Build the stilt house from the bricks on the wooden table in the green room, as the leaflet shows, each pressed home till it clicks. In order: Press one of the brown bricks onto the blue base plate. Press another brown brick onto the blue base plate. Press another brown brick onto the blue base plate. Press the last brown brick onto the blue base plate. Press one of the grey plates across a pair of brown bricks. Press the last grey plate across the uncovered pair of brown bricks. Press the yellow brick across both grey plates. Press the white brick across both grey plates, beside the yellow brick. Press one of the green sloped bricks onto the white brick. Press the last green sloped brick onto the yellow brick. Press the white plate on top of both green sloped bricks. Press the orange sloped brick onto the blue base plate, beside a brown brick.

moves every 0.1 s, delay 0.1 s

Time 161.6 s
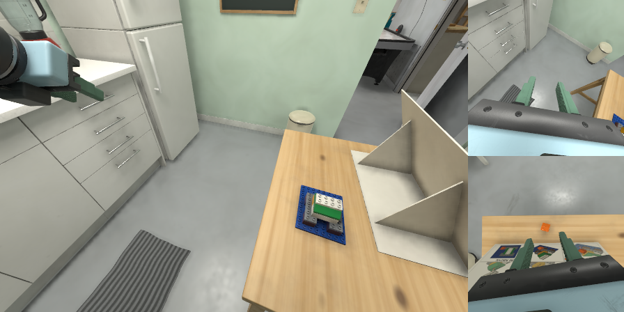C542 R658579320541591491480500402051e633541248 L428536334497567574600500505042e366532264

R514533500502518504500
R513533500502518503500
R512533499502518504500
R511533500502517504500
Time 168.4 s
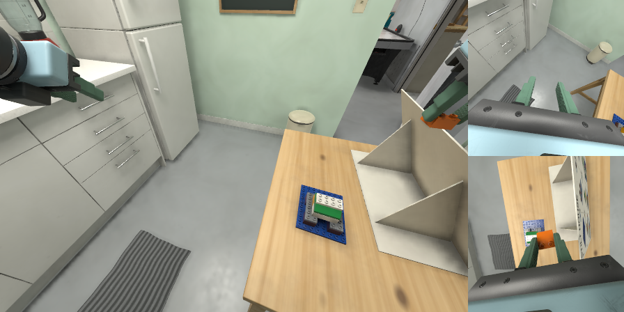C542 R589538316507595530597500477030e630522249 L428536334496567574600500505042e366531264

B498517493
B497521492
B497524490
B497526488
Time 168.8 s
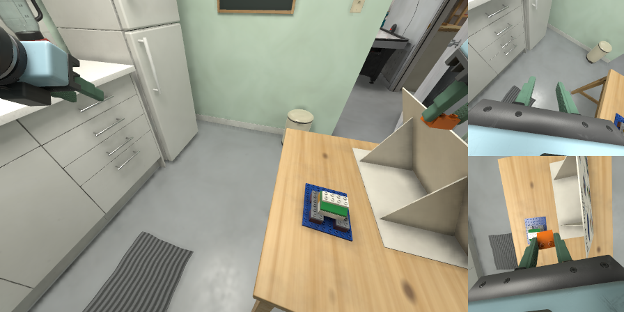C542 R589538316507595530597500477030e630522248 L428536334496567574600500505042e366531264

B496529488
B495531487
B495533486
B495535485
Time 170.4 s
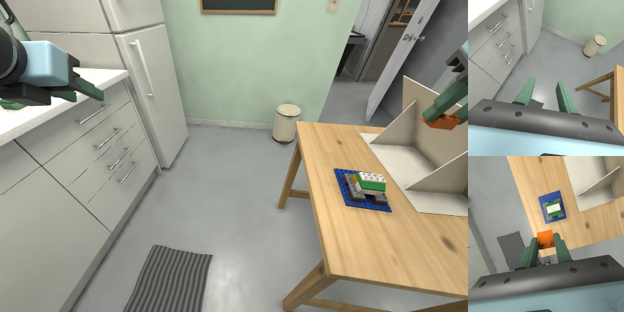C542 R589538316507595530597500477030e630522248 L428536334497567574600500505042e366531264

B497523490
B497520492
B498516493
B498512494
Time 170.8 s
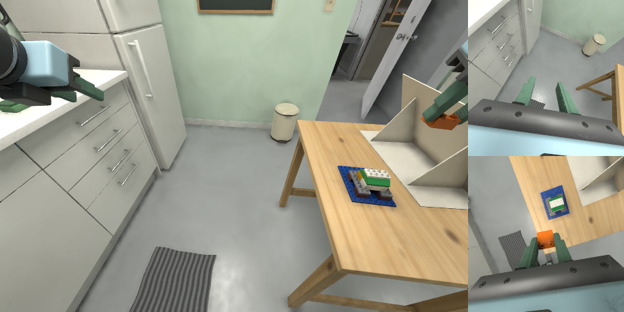C542 R589538316507595530597500477030e630522248 L428536334497567574600500505042e366531264

B499509496
B499505498
hold
hold
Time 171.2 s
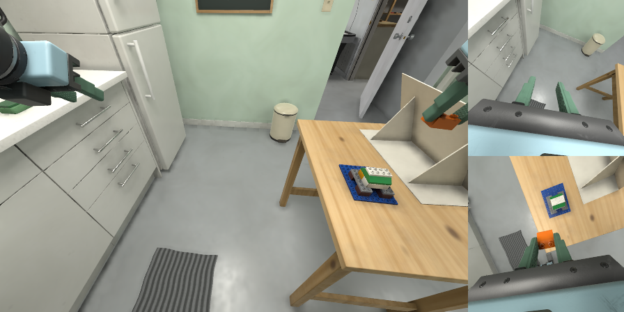C542 R589538316507595530597500477030e630522248 L428536334497567574600500505042e366531264

R507512507
R513524516
R517532522500499500500
R520536525
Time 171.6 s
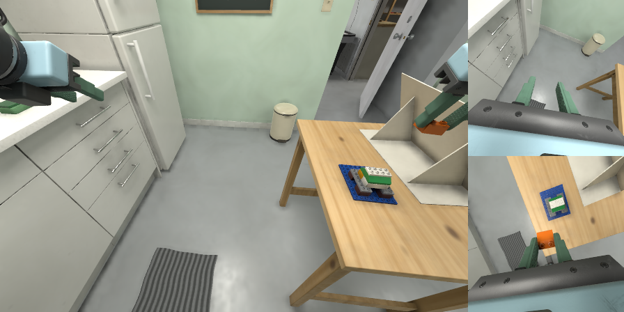C542 R594546322507595530597500477030e631526249 L428536334497567574600500505042e366531264

R521538525500499500500
R521538525500498500500
R521538526
R521538526
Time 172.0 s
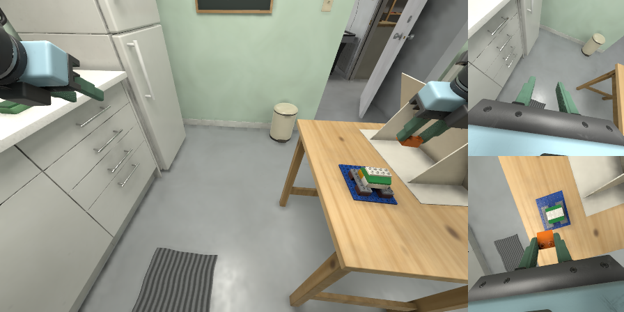C542 R603563334506595530598500479030e631534250 L428536334497567574600500505042e366531264

R520537525501499500500e497509507
R521538525501498499500e495510509
R520537526
R520538526500499500500
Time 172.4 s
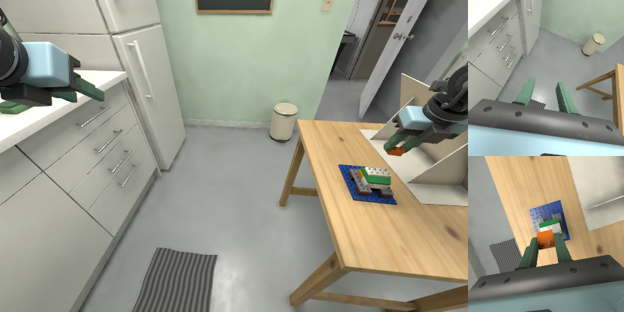C542 R612580345506595530598500481030e629540255 L428536335497567574600500505042e366531264

R520539525500499500500
R519539524501499500500
R518540522501498500500
R515541520
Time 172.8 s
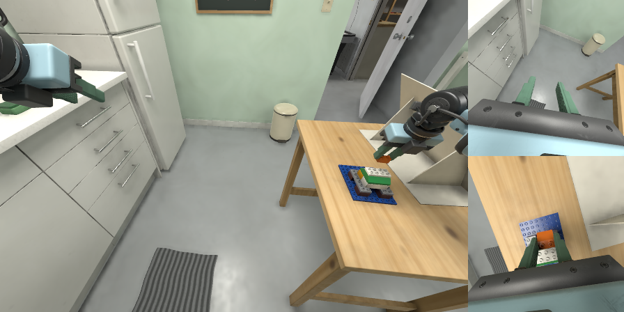C542 R621597356505595530599500484030e623547262 L428537335497567574600500505042e366531264

R510539514500499500500
R505533507
R501519502
hold
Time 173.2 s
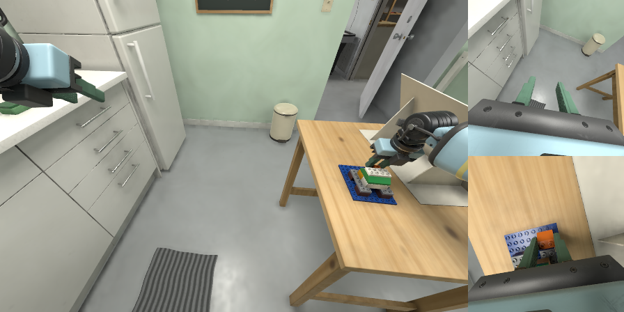C542 R624611360505595530599500485030e618553266 L428537335497567574600500505042e366531264

hold
hold
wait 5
R499501499500499500500
R497501497500498500500
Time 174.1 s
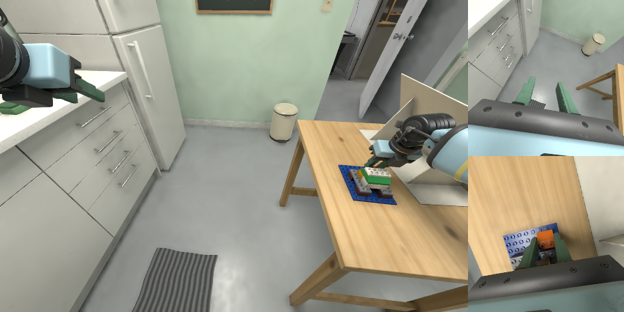C542 R623611360504595530599500485030e619553266 L428537335497567574600500505042e366531264

R498502497
hold
R500502499
R500503499
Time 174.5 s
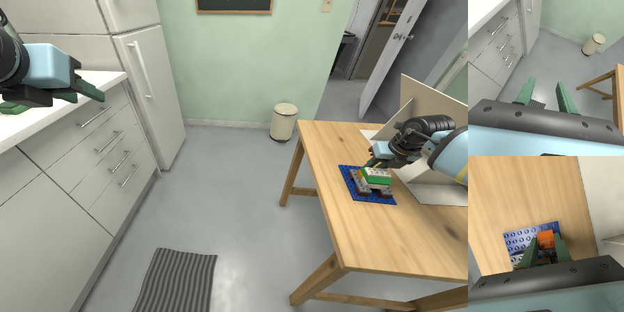C542 R623612359504595530599500486030e619553265 L428537335497567574600500505042e366531264

R500504500
R500504500
R500506500
R500509500
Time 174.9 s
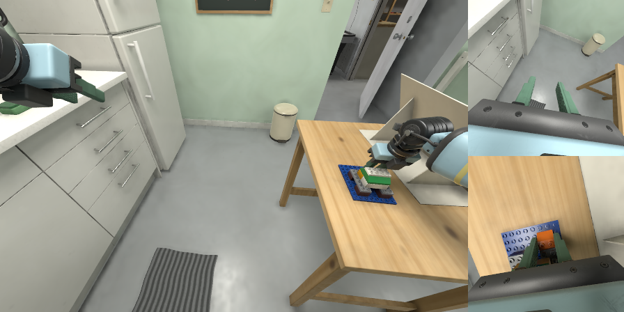C542 R623613359504595531599500486030e619554265 L428536335497567574600500505042e366532264

R500512500500500500500
R500513500
R500514500
hold
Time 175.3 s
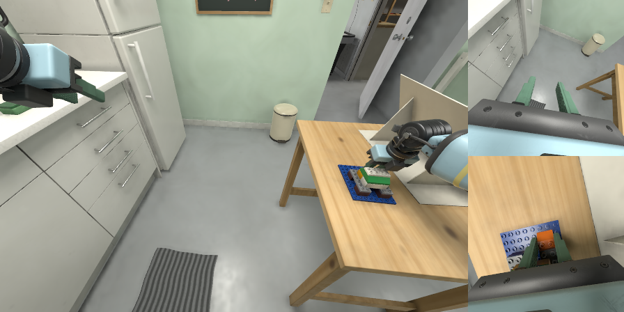C542 R623614360505595532599500486030e620555265 L428536335497567574600500505042e366532264

R500514500
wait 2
R500508500
R500503500499500501511
R500501500
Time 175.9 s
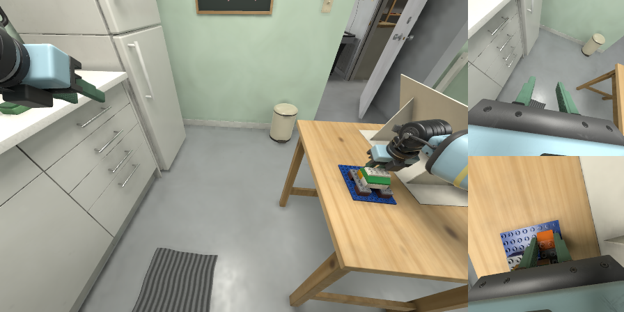C542 R623614359504595532599500487031e620554265 L428537335497567574600500505042e366532264

hold
hold
hold
hold
hold
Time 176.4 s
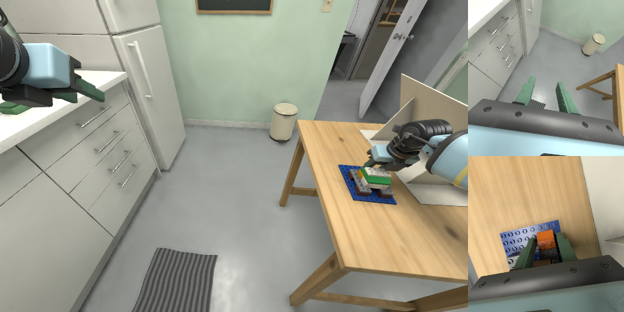C542 R623614359504595531599500486041e620555265 L428536335497567574600500505042e366531264

R500484500
R500466500
R500454501
R500450501
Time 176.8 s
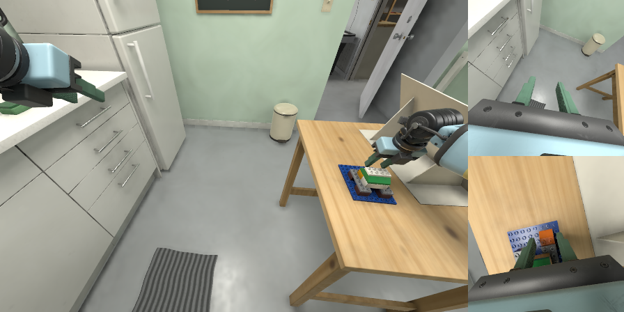C542 R623602359504595531599500486041e621549264 L428536335497567574600500505042e366531264

R500448500
R500447500
R499447500e496472504
R499447500
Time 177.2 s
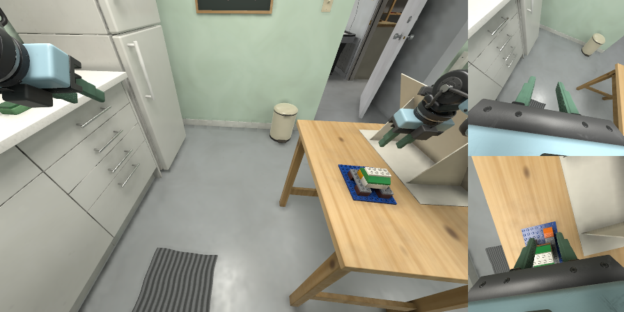C542 R623582359504595531599500486041e621542265 L428536335497567574600500505042e366531264

R501447497
R503449492
R507457480
R511466468
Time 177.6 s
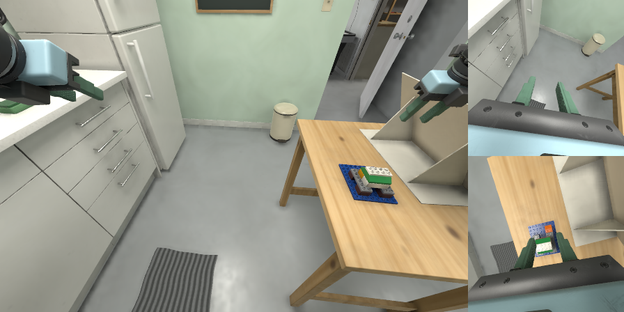C542 R624556354504595531599500486041e620528263 L428536334497567574600500505042e366531264

R515482458
R518498456
R526517471
R534530490
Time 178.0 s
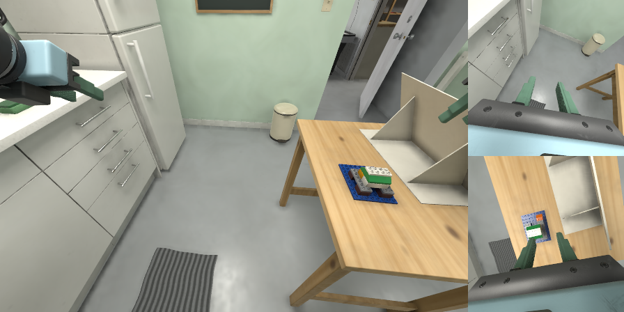C542 R632554338505595532599500486041e632530249 L428535334497567574600500505042e366531264

R539535501
R540534503
R532533501
R521530500
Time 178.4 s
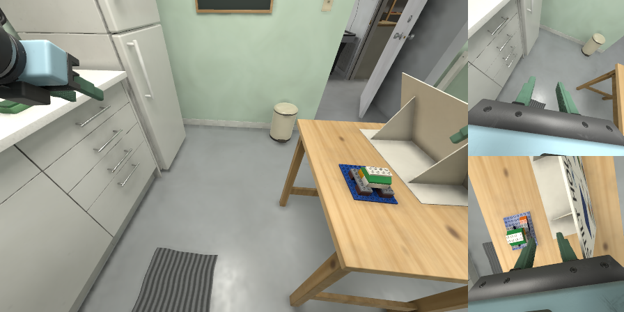C542 R648569338504595531599500486041e633536247 L428536334497567574600500505042e366531264

R510519500
R505513500499500500500
hold
R503511501
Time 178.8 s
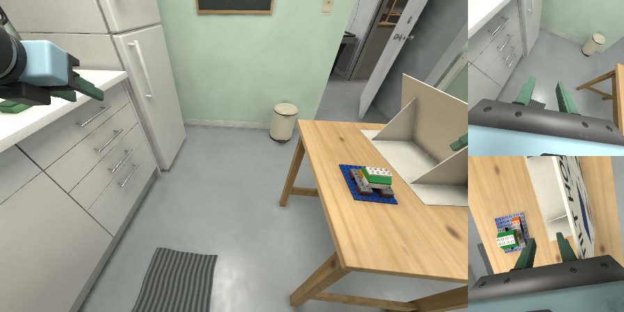C542 R651571338506595530599498487041e633537248 L428536334497567574600499505042e367531264

hold
hold
R492502501
R481493499
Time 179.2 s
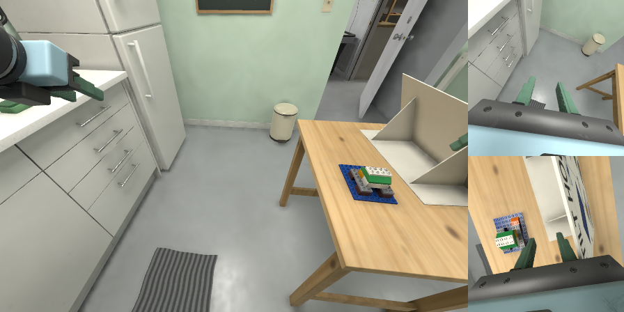C542 R650571338507595529599497486041e633536248 L428536334497567574600500505042e366531264

R469484496
R463476491
R462473486e505490488
R464475482
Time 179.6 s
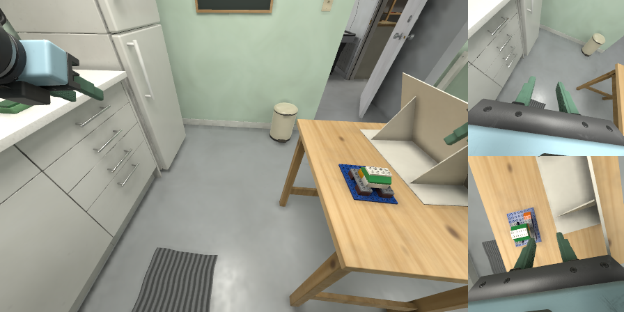C542 R635562334505595531599499487041e635534244 L428536334497567574600500505042e366531264

R465476481
R465476482
R469479484
R476483487
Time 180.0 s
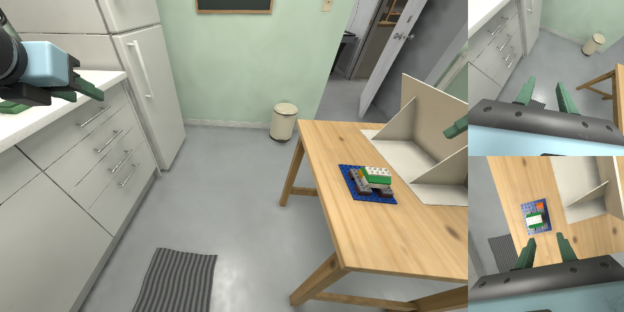C542 R622553327505595531599500487041e636532241 L428536334497567574600500505042e366531264

R486491492
hold
R500500500
hold
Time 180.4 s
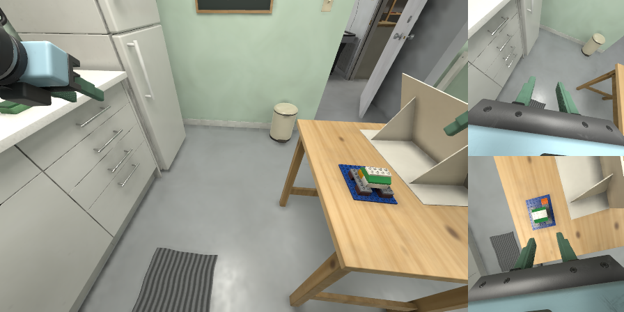C542 R617550324504595531599500486041e636530240 L428536334497567574600500505042e366531264

R500500500
hold
hold
hold
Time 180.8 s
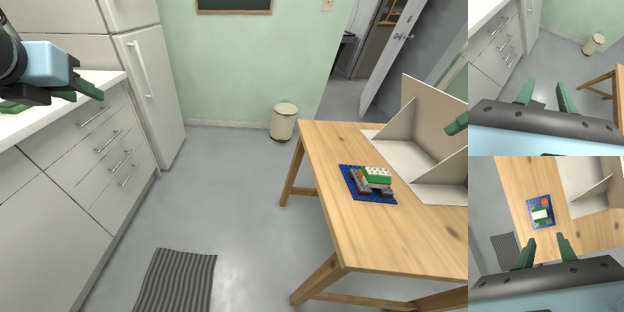C542 R617550324504595531599500487041e636530240 L428536334497567574600500505042e366531264

hold
hold
hold
hold
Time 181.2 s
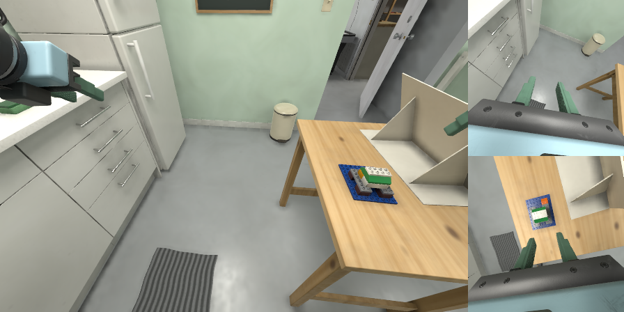C542 R617550324504595531599500487041e636530240 L428536334497567574600500505042e366531264

done
